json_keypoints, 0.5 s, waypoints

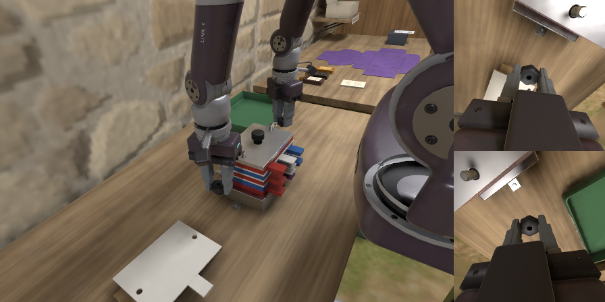R 400 -217 931, -1 0 -100, 93 -37 -1, 31. L 396 119 931, -1 1 -100, -97 -24 1, 32. Base. Camera 109 478 1324, 49 -67 -56, -83 -55 -6
{"right": {"points": [402.1, -217.6, 1050.7, 376.5, -208.0, 931.1, 424.3, -226.8, 930.4]}, "left": {"points": [397.7, 118.5, 1051.2, 371.4, 113.0, 931.4, 421.5, 125.4, 931.0]}, "base": [0.0, 0.0, 0.000]}

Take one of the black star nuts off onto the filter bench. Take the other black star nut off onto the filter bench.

{"right": {"points": [400.0, -217.6, 963.0, 389.9, -214.0, 843.1, 408.5, -221.3, 842.9]}, "left": {"points": [396.0, 118.2, 963.2, 386.0, 116.5, 843.2, 405.4, 121.4, 843.2]}, "base": [0.1, 0.0, 0.000]}
